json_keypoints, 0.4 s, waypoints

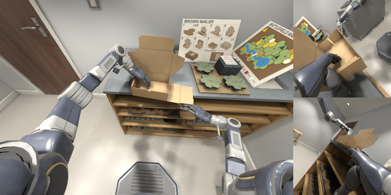R 455 -230 752, 30 66 -69, 28 63 72, 96, tips 15 -36 106, 21 130 107, 4 130 108, -13 130 105, -31 125 83. L 602 86 866, 1 2 -100, 17 99 2, 96, tips 15 15 122, 21 -109 123, 4 -109 123, -13 -110 120, -28 -108 100. Base. Head 3 51. Camera 108 4 1366, 62 4 -78, 6 -100 0
{"right": {"points": [419.2, -308.9, 835.0, 438.1, -266.7, 710.0, 471.1, -193.4, 793.6], "thumb": [14.8, -36.0, 106.0], "index": [20.9, 129.5, 107.0], "middle": [3.6, 130.2, 107.7], "ring": [-12.7, 130.3, 104.9], "little": [-31.0, 125.1, 83.3]}, "left": {"points": [601.0, 83.8, 985.7, 612.4, 143.2, 867.0, 592.6, 28.9, 864.6], "thumb": [14.9, 15.2, 121.6], "index": [21.2, -108.5, 122.7], "middle": [4.5, -109.3, 122.7], "ring": [-12.6, -110.2, 120.4], "little": [-28.3, -108.3, 99.6]}, "base": [0.0, 0.0, 0.000], "head": [0.060, 0.898]}

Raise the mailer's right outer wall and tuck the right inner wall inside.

{"right": {"points": [419.6, -310.7, 848.8, 438.6, -268.5, 723.8, 471.7, -195.2, 807.4], "thumb": [14.8, -30.0, 112.0], "index": [20.9, 121.5, 114.0], "middle": [3.6, 122.2, 114.7], "ring": [-12.7, 121.3, 111.9], "little": [-28.0, 118.1, 91.3]}, "left": {"points": [600.9, 81.0, 978.1, 611.9, 144.0, 861.2, 592.3, 29.8, 855.3], "thumb": [15.0, 15.0, 121.4], "index": [21.2, -108.6, 122.7], "middle": [3.6, -109.3, 124.7], "ring": [-12.5, -109.3, 120.2], "little": [-28.4, -108.0, 99.8]}}
